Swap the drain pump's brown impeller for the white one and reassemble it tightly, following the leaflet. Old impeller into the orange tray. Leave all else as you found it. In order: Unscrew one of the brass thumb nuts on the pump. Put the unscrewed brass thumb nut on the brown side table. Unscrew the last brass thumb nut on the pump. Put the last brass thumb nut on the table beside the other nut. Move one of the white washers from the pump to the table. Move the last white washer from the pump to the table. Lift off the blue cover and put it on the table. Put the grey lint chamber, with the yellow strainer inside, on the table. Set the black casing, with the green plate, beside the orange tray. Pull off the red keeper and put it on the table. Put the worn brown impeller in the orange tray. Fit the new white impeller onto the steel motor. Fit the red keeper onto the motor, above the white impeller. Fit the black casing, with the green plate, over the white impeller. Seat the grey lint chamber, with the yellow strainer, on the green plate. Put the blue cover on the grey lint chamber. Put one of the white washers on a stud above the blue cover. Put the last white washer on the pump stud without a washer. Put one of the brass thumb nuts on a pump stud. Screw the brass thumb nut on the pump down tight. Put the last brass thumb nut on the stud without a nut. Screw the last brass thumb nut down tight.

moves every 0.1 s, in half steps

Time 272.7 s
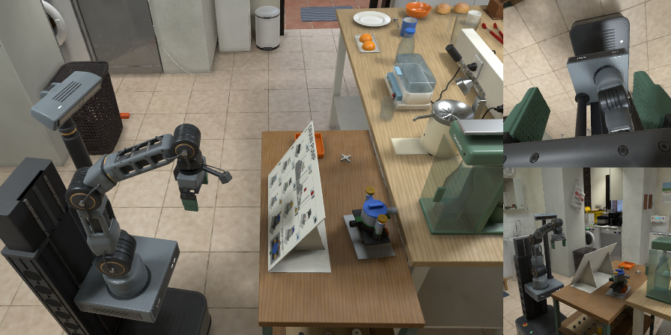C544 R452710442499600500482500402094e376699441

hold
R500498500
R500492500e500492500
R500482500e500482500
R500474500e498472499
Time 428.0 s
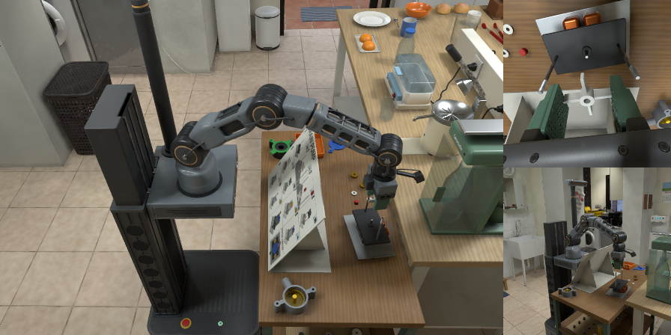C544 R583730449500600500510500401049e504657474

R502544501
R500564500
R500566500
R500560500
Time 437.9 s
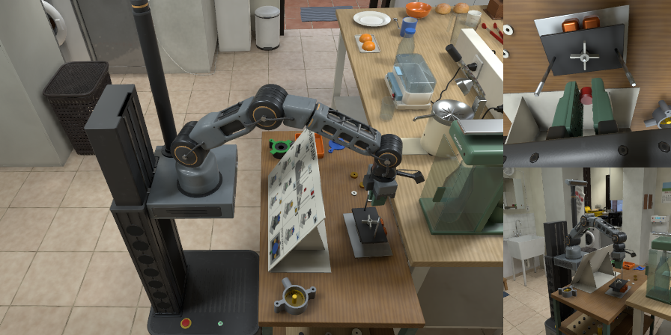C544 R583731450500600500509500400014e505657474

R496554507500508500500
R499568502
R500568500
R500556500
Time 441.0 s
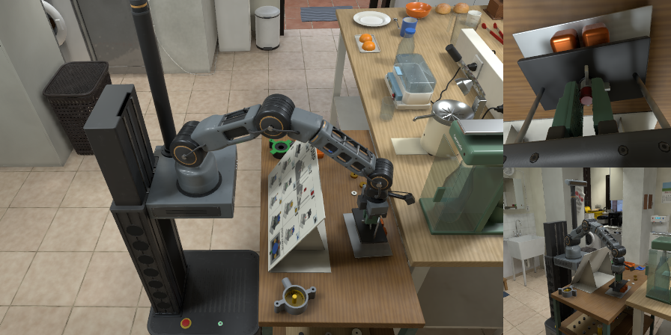C544 R582753451501600500506500400014e509664473

hold
R503502499500500500500
hold
hold
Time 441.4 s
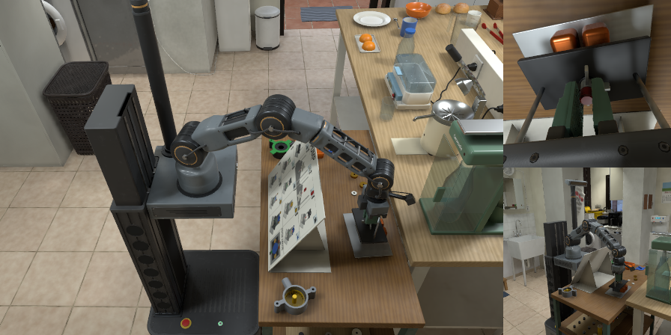C544 R582753451500600500506500400014e509665473

hold
R500498500
R500496500
hold
hold
R500500500
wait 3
R500500500500500500513
hold
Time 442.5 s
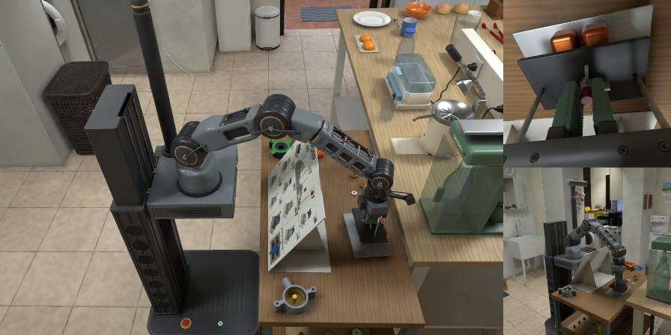C544 R582753451500600500506500400014e509664473

hold
hold
hold
hold
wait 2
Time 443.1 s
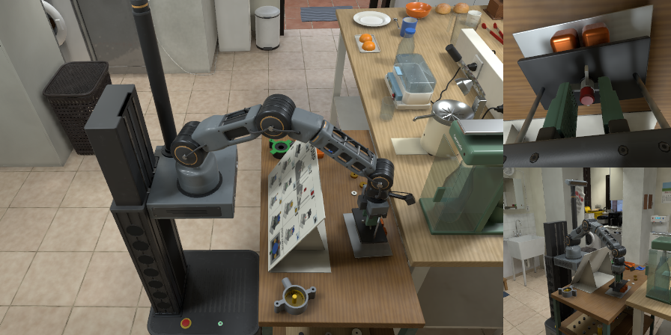C544 R582753451500600500506500400027e509664473

R500472500
R500446500
R500430500
R500430500
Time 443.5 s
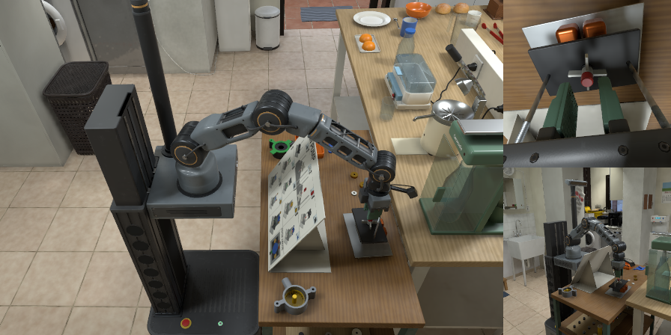C544 R582743451500600500506500400027e507660473

R500430500
R499430502500500500540
R499430502500500500540
R497436508500500500540
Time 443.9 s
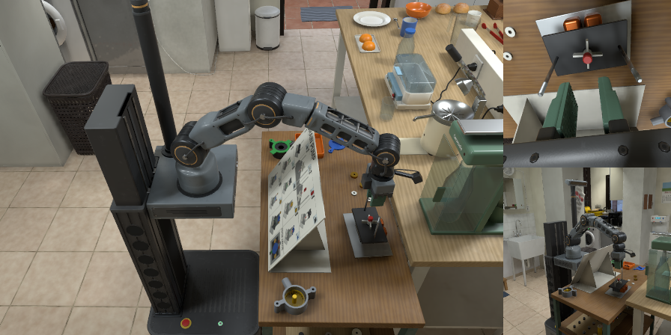C544 R582728451501600500506500400027e503655474

R492452535502500501540
R486470567502500501540
R481482599499502502540
R476486617499502502539
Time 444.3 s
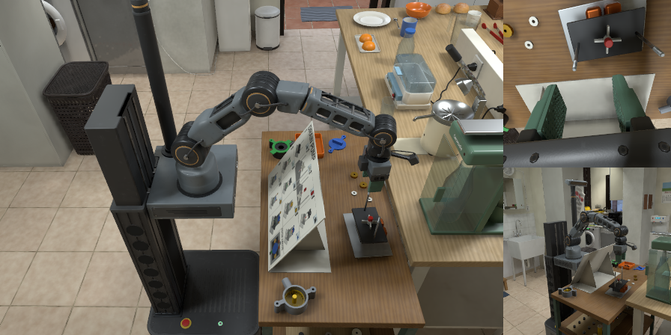C544 R580721463500600500505500400058e499649481

R474488628
R474488628
R474488628
R474488628
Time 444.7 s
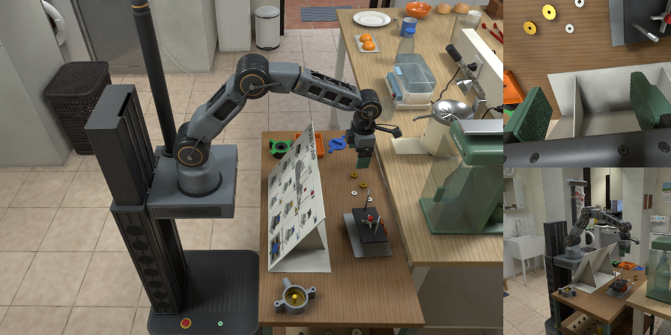C544 R574718490500600499505499400088e493642492

R474488628503502499500
R472488628
R468490626
R464498626
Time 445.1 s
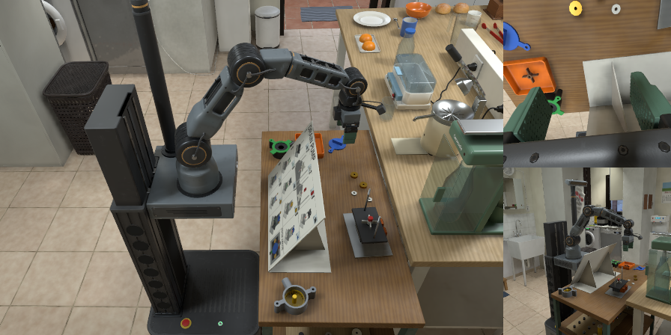C544 R568716517500600500504500400088e489640501

R452514619
R438530607502502501500
R423548586
R414564566
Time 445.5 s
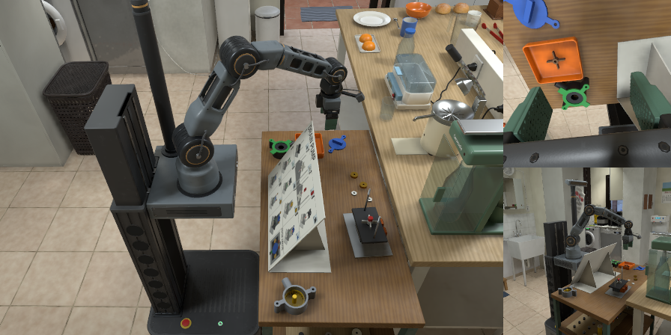C544 R556722540500600500503500400088e484638509

R408576549500502500500
R404582537
R404584530
R405584528502500501500
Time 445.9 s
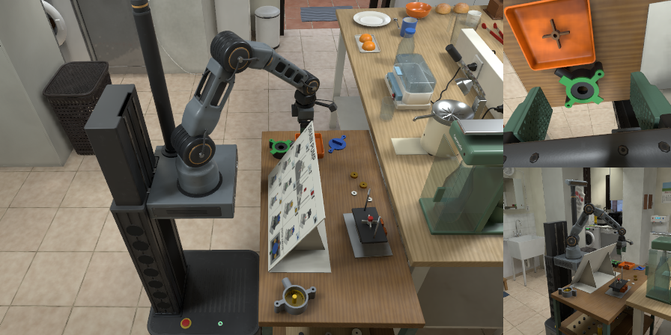C544 R536738549500600499502499400088e478636514

R408582527
R414578524
R441568515
R470558507
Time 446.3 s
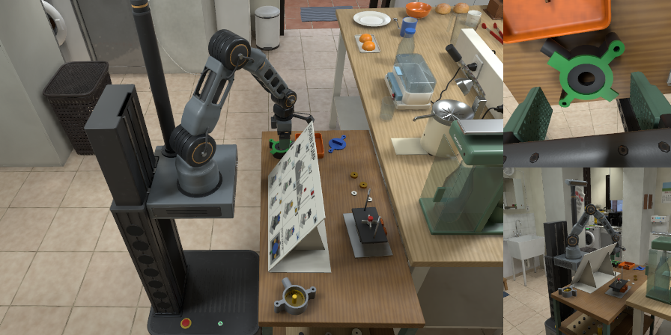C544 R518755554500600500502500400088e478638520

R491534504502502501500
hold
hold
hold
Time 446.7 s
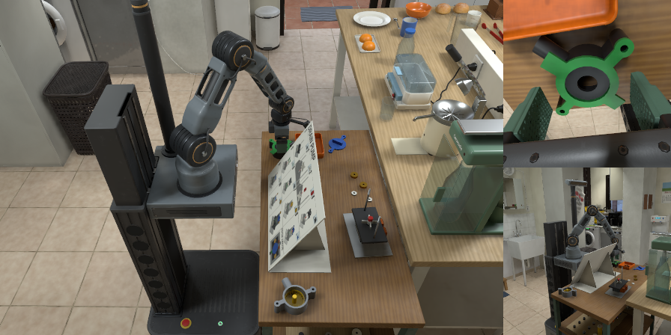C544 R517759554500600500501500400088e479640522

R500516500
R500530500
R500536500
R500530500
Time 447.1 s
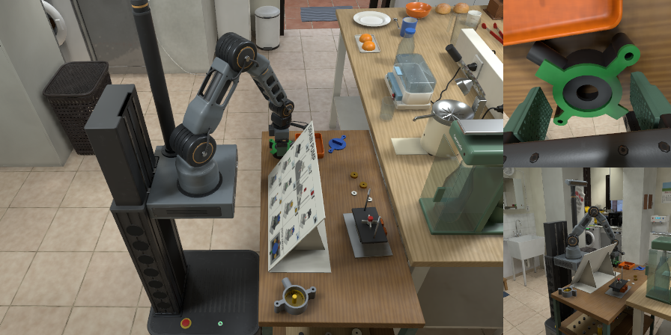C544 R517764554500600500501500400088e482643524

R500518500
hold
hold
R501498498500500500460
R501498498500500500460
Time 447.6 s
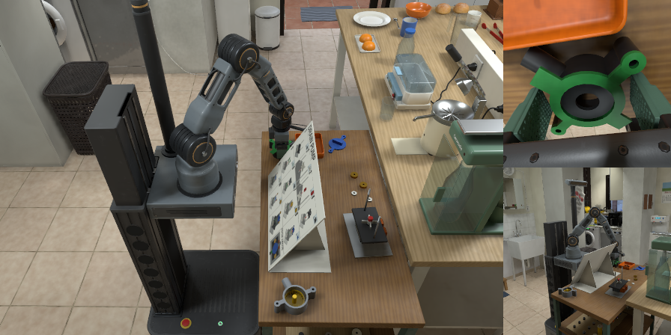C544 R517766554500600500501500400088e483644525

R500500500500500500460
R498500499500500500460
R500500500500500500460
R500500500500500500490
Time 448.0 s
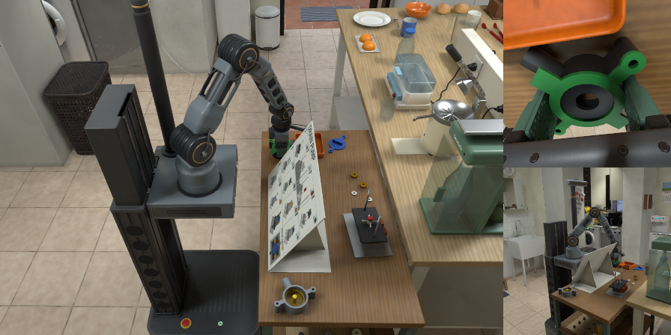C544 R517766554500600500501500400071e483644525

R500500500500500500490
R500500500500500500490
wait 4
R504474498
R512446496
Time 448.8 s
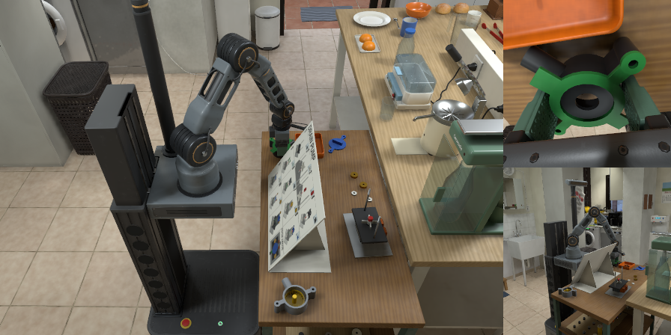C544 R518763554500600500501500400071e482643524

R536424487
R561416482
R578412478
R579410476
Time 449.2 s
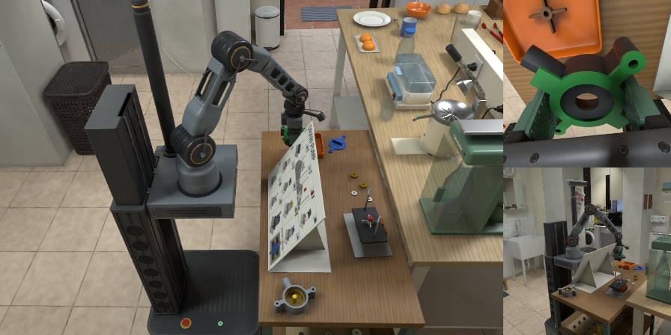C544 R531745550500600501501501400071e479637516

R580410477
R581410475498500499500
R580410474
R579410472498496499500
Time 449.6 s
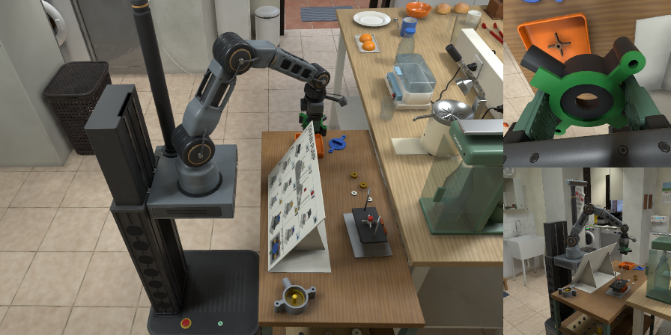C544 R548726545500600500501500400071e480636511

R580418458500486500500
R578428443500472500500
R569444423498454499500
R559462405498438499500
